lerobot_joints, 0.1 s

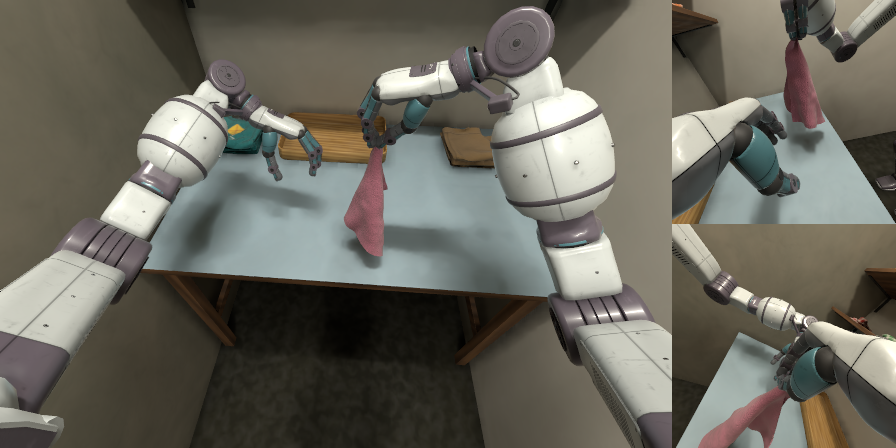R joints 52 24 -20 110 77 -89 -26, 621 -38 1179, 8 28 -96, 20 94 29, 0, tips 22 54 150, 30 68 153, 6 68 153. L joints 58 27 -30 71 90 -97 -49, 713 157 1008, -31 -18 -93, -17 98 -14, 70, tips 22 -13 153, 30 -103 155, 6 -103 155. Torso joints 554. Base. Camera 124 6 1529, 63 5 -78, 8 -100 0
{"right_j1.pos": 51.5, "right_j2.pos": 24.0, "right_j3.pos": -20.1, "right_j4.pos": 110.5, "right_j5.pos": 77.4, "right_j6.pos": -89.3, "right_j7.pos": -26.2, "right_grip.pos": 0, "right_thumb_x.pos": 22.4, "right_thumb_y.pos": 54.5, "right_thumb_z.pos": 150.1, "right_index_x.pos": 29.6, "right_index_y.pos": 67.8, "right_index_z.pos": 152.5, "right_middle_x.pos": 5.9, "right_middle_y.pos": 67.7, "right_middle_z.pos": 152.5, "left_j1.pos": 58.4, "left_j2.pos": 27.0, "left_j3.pos": -30.3, "left_j4.pos": 70.6, "left_j5.pos": 90.1, "left_j6.pos": -96.6, "left_j7.pos": -48.6, "left_grip.pos": 58, "left_thumb_x.pos": 21.7, "left_thumb_y.pos": -12.8, "left_thumb_z.pos": 153.4, "left_index_x.pos": 30.1, "left_index_y.pos": -102.7, "left_index_z.pos": 154.7, "left_middle_x.pos": 5.6, "left_middle_y.pos": -102.8, "left_middle_z.pos": 154.7, "t1.pos": 554.1, "forward.pos": 0.0, "left.pos": 0.0, "turn_left.pos": 0.0}

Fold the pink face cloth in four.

{"right_j1.pos": 52.6, "right_j2.pos": 23.4, "right_j3.pos": -21.1, "right_j4.pos": 109.3, "right_j5.pos": 79.1, "right_j6.pos": -90.6, "right_j7.pos": -27.7, "right_grip.pos": 0, "right_thumb_x.pos": 23.4, "right_thumb_y.pos": 64.7, "right_thumb_z.pos": 145.5, "right_index_x.pos": 29.7, "right_index_y.pos": 60.5, "right_index_z.pos": 149.5, "right_middle_x.pos": 6.5, "right_middle_y.pos": 64.8, "right_middle_z.pos": 151.6, "left_j1.pos": 58.4, "left_j2.pos": 27.0, "left_j3.pos": -30.3, "left_j4.pos": 70.6, "left_j5.pos": 90.1, "left_j6.pos": -96.6, "left_j7.pos": -48.5, "left_grip.pos": 59, "left_thumb_x.pos": 21.8, "left_thumb_y.pos": -12.5, "left_thumb_z.pos": 153.4, "left_index_x.pos": 30.1, "left_index_y.pos": -103.0, "left_index_z.pos": 154.7, "left_middle_x.pos": 5.6, "left_middle_y.pos": -103.0, "left_middle_z.pos": 154.7, "t1.pos": 554.1, "forward.pos": 0.1, "left.pos": 0.0, "turn_left.pos": 0.0}
